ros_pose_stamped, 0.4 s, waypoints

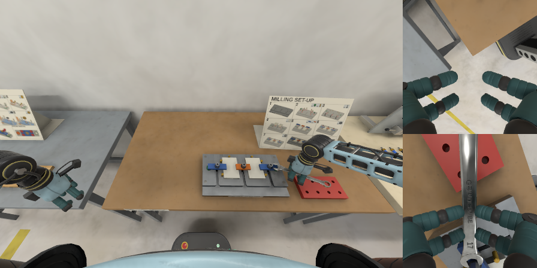R 388 -429 67, -3 -12 -99, -87 49 -3, 10, tips 19 -13 108, 19 13 108, -19 14 108, -19 -14 108. L 273 449 162, 0 1 -100, -58 -82 -1, 29, tips 19 23 109, 19 -23 109, -19 -23 109, -19 23 109. Base. Head 0 50. Camera 129 0 669, 65 0 -76, 0 -100 0
right_pose: {position: {x: 0.3884, y: -0.4291, z: 0.0671}, orientation: {x: 0.502, y: -0.862, z: 0.045, w: 0.045}}
right_gripper: {position: 0.0102}
right_thumb: {thumb_x: 0.0185, thumb_y: -0.0135, thumb_z: 0.1077}
right_index: {index_x: 0.0186, index_y: 0.0129, index_z: 0.1082}
right_middle: {middle_x: -0.0186, middle_y: 0.0136, middle_z: 0.1080}
right_ring: {ring_x: -0.0186, ring_y: -0.0139, ring_z: 0.1076}
left_pose: {position: {x: 0.2731, y: 0.4491, z: 0.1622}, orientation: {x: -0.953, y: 0.302, z: -0.001, w: 0.004}}
left_gripper: {position: 0.0291}
left_thumb: {thumb_x: 0.0186, thumb_y: 0.0227, thumb_z: 0.1086}
left_index: {index_x: 0.0186, index_y: -0.0226, index_z: 0.1087}
left_middle: {middle_x: -0.0186, middle_y: -0.0229, middle_z: 0.1089}
left_ring: {ring_x: -0.0186, ring_y: 0.0235, ring_z: 0.1090}
base: {forward: 0.0000, left: 0.0000, turn_left: 0.000}
head: {pan: -0.001, tilt: 0.868}

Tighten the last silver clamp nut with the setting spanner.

right_pose: {position: {x: 0.3670, y: -0.4041, z: 0.0673}, orientation: {x: 0.367, y: -0.928, z: 0.038, w: 0.048}}
right_gripper: {position: 0.0000}
right_thumb: {thumb_x: 0.0185, thumb_y: -0.0014, thumb_z: 0.0987}
right_index: {index_x: 0.0186, index_y: -0.0060, index_z: 0.0902}
right_middle: {middle_x: -0.0186, middle_y: -0.0054, middle_z: 0.0891}
right_ring: {ring_x: -0.0186, ring_y: 0.0052, ring_z: 0.0906}
left_pose: {position: {x: 0.2730, y: 0.4493, z: 0.1620}, orientation: {x: -0.953, y: 0.302, z: -0.001, w: 0.003}}
left_gripper: {position: 0.0295}
left_thumb: {thumb_x: 0.0186, thumb_y: 0.0234, thumb_z: 0.1085}
left_index: {index_x: 0.0186, index_y: -0.0233, index_z: 0.1087}
left_middle: {middle_x: -0.0186, middle_y: -0.0227, middle_z: 0.1090}
left_ring: {ring_x: -0.0186, ring_y: 0.0239, ring_z: 0.1085}
head: {pan: 0.000, tilt: 0.868}
